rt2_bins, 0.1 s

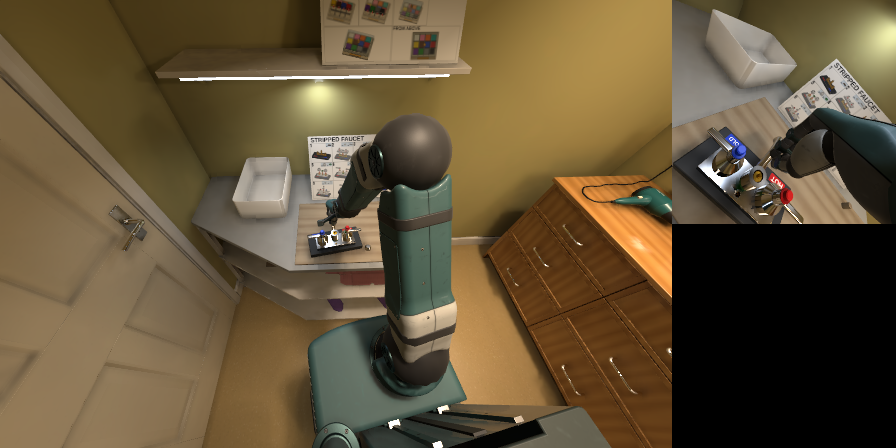R 549 54 149, 1 0 -100, 100 8 1, 0, tips 15 41 124, 24 50 126, 7 50 125. Base. Head -12 52. Camera 13 157 821, 61 -13 -78, -21 -98 0

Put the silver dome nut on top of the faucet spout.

0 128 128 128 128 128 128 255 128 128 128 128 128 128 128 128 128 128 128 128 128 128
